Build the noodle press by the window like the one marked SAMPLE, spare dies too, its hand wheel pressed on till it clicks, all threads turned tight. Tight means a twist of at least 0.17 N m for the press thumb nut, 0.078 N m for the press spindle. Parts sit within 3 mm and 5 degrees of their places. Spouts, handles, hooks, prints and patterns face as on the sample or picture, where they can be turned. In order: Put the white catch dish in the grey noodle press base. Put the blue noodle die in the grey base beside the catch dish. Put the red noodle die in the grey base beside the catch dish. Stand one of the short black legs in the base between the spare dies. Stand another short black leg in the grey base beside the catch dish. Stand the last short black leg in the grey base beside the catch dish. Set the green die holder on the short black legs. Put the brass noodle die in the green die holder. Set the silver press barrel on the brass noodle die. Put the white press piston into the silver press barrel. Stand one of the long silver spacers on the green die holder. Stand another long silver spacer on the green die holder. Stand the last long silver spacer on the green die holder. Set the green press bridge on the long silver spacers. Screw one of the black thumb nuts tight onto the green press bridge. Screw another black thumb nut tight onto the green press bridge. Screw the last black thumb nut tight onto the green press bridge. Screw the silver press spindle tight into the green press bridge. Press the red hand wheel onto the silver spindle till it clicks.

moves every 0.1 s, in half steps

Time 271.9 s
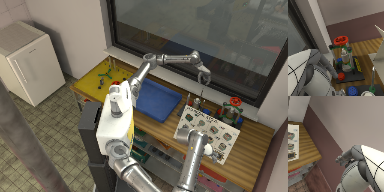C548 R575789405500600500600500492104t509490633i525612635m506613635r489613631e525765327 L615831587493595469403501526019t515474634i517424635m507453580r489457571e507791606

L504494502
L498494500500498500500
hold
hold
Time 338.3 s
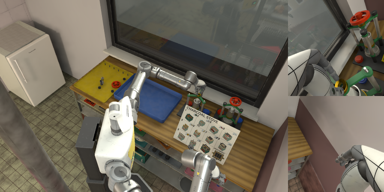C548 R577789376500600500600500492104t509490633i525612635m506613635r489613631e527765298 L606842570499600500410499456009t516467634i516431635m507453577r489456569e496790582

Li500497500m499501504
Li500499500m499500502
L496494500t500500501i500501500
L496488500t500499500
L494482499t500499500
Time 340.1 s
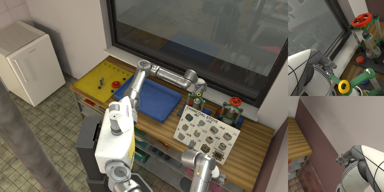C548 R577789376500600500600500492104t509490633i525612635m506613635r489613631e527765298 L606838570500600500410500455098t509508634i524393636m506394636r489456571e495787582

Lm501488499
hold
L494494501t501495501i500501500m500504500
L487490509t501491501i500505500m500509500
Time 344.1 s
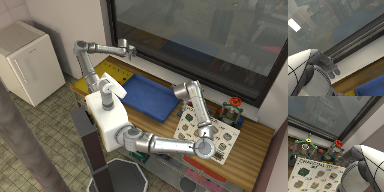C548 R570789497500600499586500552104t509490633i525612635m506613635r489613631e574765400 L465832673500600500455500411043t514479634i526420636m506420636r489457571e379762608

B500520547
B500513531
B500506514
hold
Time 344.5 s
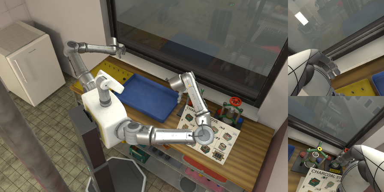C548 R564789511500600499581500558104t509490633i525612635m506613635r489613631e577765419 L446831679500600500462500407043t514479634i526420636m506420636r489457571e362762607

hold
hold
hold
hold
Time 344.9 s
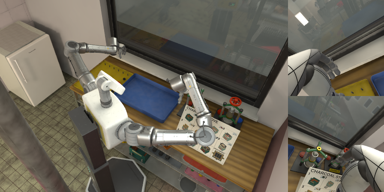C548 R565789511500600500581500558104t509490633i525612635m506613635r489613631e577765420 L447831678500600500462500407043t514479634i526420636m506420636r489457571e362762607

R498498498 L494518497
L497538494
L497566492
L497586494
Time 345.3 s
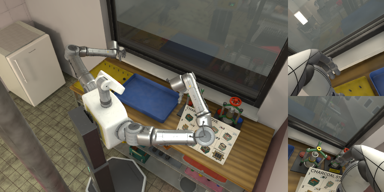C548 R565789510500600500581500558104t509490633i525612635m506613635r489613631e577765419 L447842678499600500462500407043t514479634i526420636m506420636r489457571e361771609

L496602496
L496608496
L496608496
L498606496
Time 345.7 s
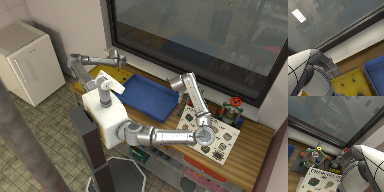C548 R565789511500600500581500558104t509490633i525612635m506613635r489613631e577765419 L446865678500600500462500407043t514479634i526420636m506420636r489457571e360792610

L496606496
L497608494500500498500
L496602496
L496594496
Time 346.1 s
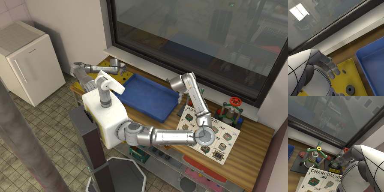C548 R565789511500600500581500558104t509490633i525612635m506613635r489613631e577765419 L446887677500600500462500408043t514479634i526420636m506420636r489457571e362811607

L498570496e517554492
L498546496
L498520498
L498506498
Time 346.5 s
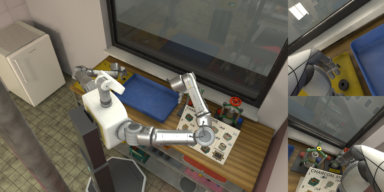C548 R565789511500600500581500558104t509490633i525612635m506613635r489613631e577765419 L446897677500600500462500408043t514479634i526420636m506420636r489457571e364819606

hold
hold
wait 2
L502506498
L504514498
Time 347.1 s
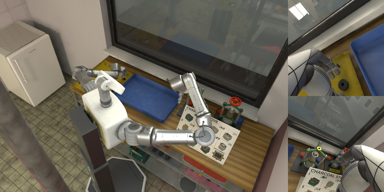C548 R565789510500600500581500558104t509490633i525612635m506613635r489613631e577765419 L446897677500600500462500408043t514479634i526420636m506420636r489457571e365820606

L502520498
L500518498t500498500i500502500m500502500
L500514498t501495500i500506500m500506500
L500508498
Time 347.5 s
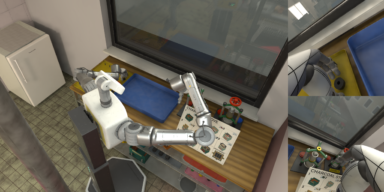C548 R565789511500600500581500558104t509490633i525612635m506613635r489613631e577765419 L446902677500600500462500407038t514477634i526422636m506422636r489457571e366824605

Lt501496500i500506500m500506500
Lt501496500i500506500m500506500
Lt501496500i500506500m500506500
Lt501496500i500506500m500506500
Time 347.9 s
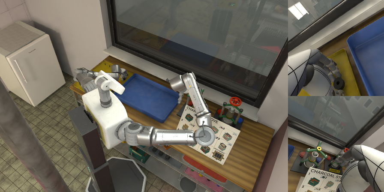C548 R565789511500600500581500558104t509490633i525612635m506613635r489613631e577765419 L446902677500600500462500407025t515472634i526430636m506430636r489457571e367824605

Lt501496500i500506500m500506500
Lt500501500i500501500m500506500
Lt500498499i499503499m500501499
Lt501489497i499506498m500504497r500499499
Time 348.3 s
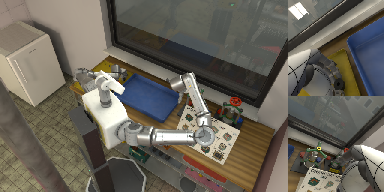C548 R565789510500600500581500558104t509490633i525612635m506613635r489613631e577765419 L446902677500600500462500408022t515473634i526433636m506435636r489457571e367824605

Lt502481495i498509497m500506496r500500497
L498494498t502482495m500507497
L498478498t501483496i498509497r500500497
L498458496t501483496r500500497
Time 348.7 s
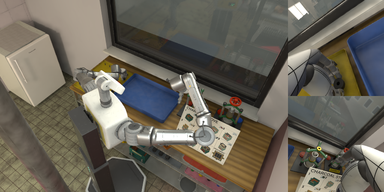C548 R565789511500600500581500558104t509490633i525612635m506613635r489613631e577765419 L446901677500600500462500408019t515470634i526433636m507435635r489457568e366823605

L499430494500498500500t501484496r500500497
L499408492t501484496r500499497
L499394490500498500500t501482495i499510497r500499497
L499392490t502480495i498511497m500508497r500499497e486412517
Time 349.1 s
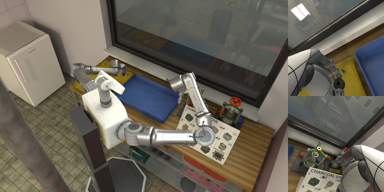C548 R565789511500600500581500558104t509490633i525612635m506613635r489613631e577765419 L446884676501600500463501407019t515470634i526433636m507435635r489456564e362811607

L497390490500498502500t502478493i498512496m500509496r500499497e487408513
L497388492t502477493i498513496m499510496e493406511
L497388492498496500500t502478493i498514495r500499498
L497388490t502478493m499508497r500498499
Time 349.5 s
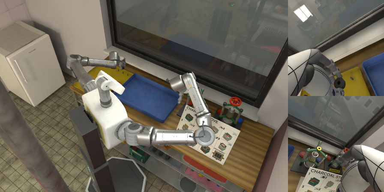C548 R565789511500600500581500558104t509490633i525612635m506613635r489613631e577765419 L446861675500600500465500406017t515469634i527433636m506437634r489455561e359791609

L497388490t502478493m500507497
L495388491500498500500t502478493
L495394491t501481494i497512496m500505498
L499404488500498502500t501479493i497513495m500506497
